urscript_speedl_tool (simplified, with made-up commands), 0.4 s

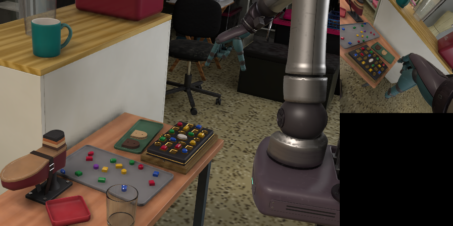R 216 524 1555, 0 100 0, -98 0 18, 71, tips 15 -12 123, 16 105 124, 6 44 80, -10 40 72, -21 37 70. Camera 1584, 3 41 91, 100 -8 0

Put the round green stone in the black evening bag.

speedl(in_tool([0.028, 0.023, 0.011, 0.00, 0.00, 0.02]), a=5)
rq_move(111)
set_thumb([0.001, 0.034, 0.002])
set_index([0.000, -0.031, 0.002])
set_middle([0.000, 0.001, -0.009])
set_ring([0.000, 0.003, -0.011])
set_little([0.000, 0.002, -0.008])
